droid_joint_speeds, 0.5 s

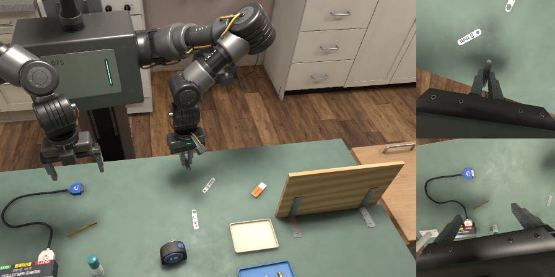R joints 142 -2 -131 108 -35 38 -161, 455 -37 205, 0 0 -100, 0 100 0, 110. L joints -52 144 44 137 -54 6 6, 386 274 82, 0 -1 -100, 8 -100 1, 13. Torso joints 637. Base. Camera 1076 134 917, -66 20 -72, 26 96 3

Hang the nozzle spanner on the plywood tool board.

[0.00, 0.00, 0.00, 0.00, 0.00, 0.00, 0.00, 0.00, 0.15, -0.03, 0.07, 0.01, -0.05, 0.18, 0.01, 1.00, 0.001, 0.000, 0.000, 0.000]
